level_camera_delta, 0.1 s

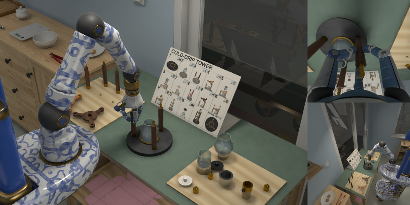R -106 1142 1508, -1 100 6, -27 -6 96, 16, tips 0 -14 146, 16 9 146, -13 8 146. Base. Camera 1256, -1 57 82, 100 1 0

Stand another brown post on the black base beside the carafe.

R500500500500500500486t500516492i480488488m519489488 B500500500
